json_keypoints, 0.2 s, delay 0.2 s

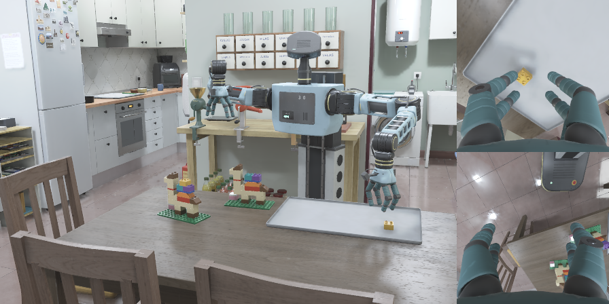R 292 -318 334, 0 0 -100, 0 100 0, 112, tips 19 -66 131, 19 66 131, -19 66 131, -19 -66 131. L 403 549 88, 0 -1 -100, -40 -91 1, 45, tips 18 30 131, 19 -31 131, -19 -30 131, -19 29 131. Camera 1879 1183 609, -72 -66 -21, -67 74 -2
{"right": {"points": [291.8, -317.5, 454.2, 291.6, -383.5, 334.2, 291.7, -251.8, 334.1], "thumb": [18.6, -65.9, 131.1], "index": [18.6, 65.7, 131.2], "middle": [-18.6, 65.7, 131.2], "ring": [-18.6, -65.7, 131.2]}, "left": {"points": [402.4, 549.7, 207.6, 389.6, 519.0, 87.9, 415.7, 578.1, 87.4], "thumb": [18.2, 30.1, 131.0], "index": [18.6, -30.7, 131.3], "middle": [-18.6, -30.1, 130.9], "ring": [-18.6, 29.5, 131.1]}}

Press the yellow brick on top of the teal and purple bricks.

{"right": {"points": [292.1, -317.8, 454.0, 291.8, -383.8, 334.1, 291.9, -252.1, 334.0], "thumb": [18.6, -65.8, 131.2]}, "left": {"points": [398.7, 576.2, 181.6, 386.6, 546.2, 61.6, 409.8, 606.7, 61.7], "thumb": [18.1, 30.4, 130.9], "index": [18.6, -30.9, 131.6], "middle": [-18.6, -30.2, 130.8], "ring": [-18.6, 29.8, 131.1]}}
